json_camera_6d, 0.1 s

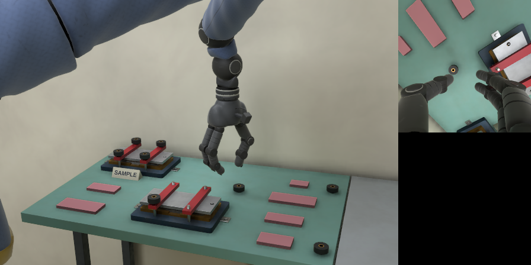R 77 81 1299, 3 95 31, -85 18 -50, 48, tips 0 -36 176, 15 34 178, -15 34 178. Base. Camera 1376, -2 -95 -31
{"arm": {"position": [0.077, 0.081, 1.299], "rotation": [0.531, 0.249, -0.810, -0.847, 0.185, -0.498], "gripper": 0.048, "thumb": [0.000, -0.036, 0.176], "index": [0.015, 0.034, 0.178], "middle": [-0.015, 0.034, 0.178]}, "base": [0.000, 0.000, 0.000]}

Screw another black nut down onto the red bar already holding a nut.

{"arm": {"position": [0.101, 0.088, 1.320], "rotation": [0.789, 0.172, -0.590, -0.614, 0.259, -0.745], "gripper": 0.048, "thumb": [0.000, -0.036, 0.176], "index": [0.015, 0.034, 0.178], "middle": [-0.015, 0.035, 0.178]}, "base": [0.000, 0.000, 0.000]}
